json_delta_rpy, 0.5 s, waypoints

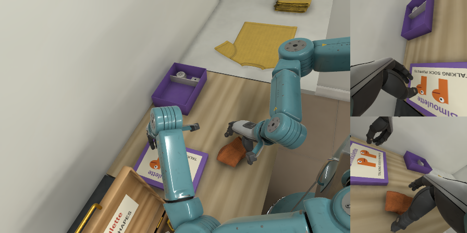R 390 111 867, 6 13 -99, 92 -39 0, 96, tips 15 -12 123, 21 105 124, 4 106 125. L 590 277 882, -7 32 -94, -92 35 18, 23, tips 15 -28 124, 21 -66 125, 4 -66 125. Base. Camera 213 463 1544, 50 -38 -78, -74 -65 -16

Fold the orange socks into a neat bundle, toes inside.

{"right": {"position": {"x": 0.4, "y": -0.5, "z": -0.1}, "rotation": {"roll": 0.1, "pitch": 0.0, "yaw": 0.0}, "grip": 0.99, "thumb": {"thumb_x": 0.1, "thumb_y": 0.2, "thumb_z": -0.3}, "index": {"index_x": 0.0, "index_y": 0.4, "index_z": -0.1}, "middle": {"middle_x": 0.1, "middle_y": 0.2, "middle_z": 0.0}}, "left": {"position": {"x": 0.3, "y": -0.6, "z": 0.0}, "rotation": {"roll": 0.2, "pitch": 0.0, "yaw": -0.2}, "thumb": {"thumb_x": 0.0, "thumb_y": 0.3, "thumb_z": 0.4}, "index": {"index_x": 0.0, "index_y": 0.1, "index_z": 0.0}, "middle": {"middle_x": -1.1, "middle_y": -0.3, "middle_z": 1.4}}, "base": {"forward": 49.4, "left": -71.4, "turn_left": 11.2}}
